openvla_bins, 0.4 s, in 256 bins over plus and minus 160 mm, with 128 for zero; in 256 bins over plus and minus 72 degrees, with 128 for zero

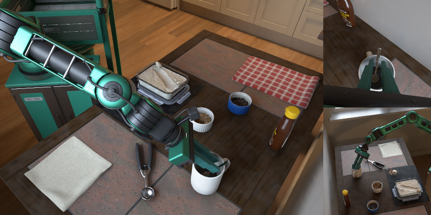R 150 164 743, 69 53 49, -5 71 -70, 20. Camera 1506, 0 -71 -71

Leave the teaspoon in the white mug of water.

110 111 112 128 128 128 73
